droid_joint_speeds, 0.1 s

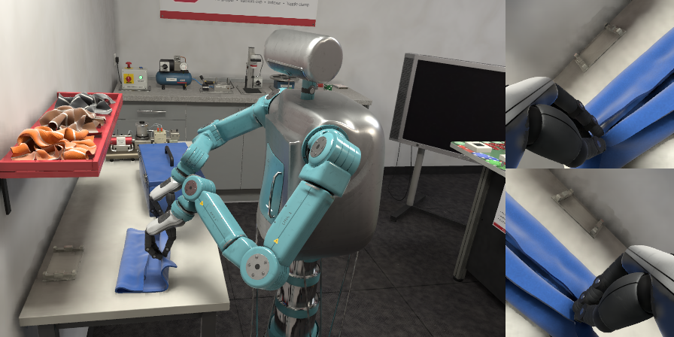R joints 55 38 -75 120 25 -87 76, 434 -124 85, -4 0 -100, 100 -1 -4, 0, tips 14 40 124, 21 44 123, 5 49 125. L joints 35 19 -52 114 9 -96 54, 441 75 84, -4 0 -100, -100 1 4, 0, tips 16 -40 123, 21 -54 125, 4 -52 124. Torso joints 387. Base. Camera 441 1133 768, -21 -91 -37, -98 20 6

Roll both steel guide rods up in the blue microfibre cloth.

[0.14, -0.11, 0.12, -0.37, 0.21, 0.13, -0.23, 1.00, 0.000, 0.000, 0.000, 0.000, 0.000, 0.000, 0.000, 0.000, 0.000, 0.21, -0.11, 0.12, -0.38, 0.20, 0.09, -0.17, 1.00, 0.000, 0.000, 0.000, 0.000, 0.000, 0.000, 0.000, 0.000, 0.000, 0.001, 0.000, 0.000, 0.00]
